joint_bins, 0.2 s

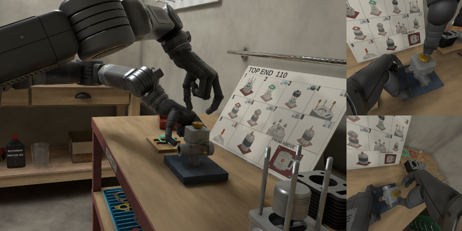R joints 124 -3 -98 62 -101 98 -84, 603 34 176, -1 -1 -100, 82 -57 0, 38, tips 15 20 124, 24 73 125, 6 74 125, -10 40 66, -21 39 59. L joints 98 46 -88 108 56 -52 94, 592 88 62, 10 -56 -82, -98 -17 0, 40, tips 15 -9 116, 15 -84 116, 6 -44 74, -10 -40 67, -21 -39 59. Torso joints 171. Base. Camera 390 -718 329, 19 96 -22, 98 -18 6

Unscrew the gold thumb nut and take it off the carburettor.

126 128 129 130 126 128 130 101 128 128 128 128 128 128 128 128 128 128 128 128 128 128 128 128 128 128 128 128 128 128 105 128 128 128 128 128 128 128 128 128 128 128 128 128 128 128 128 128 128 128
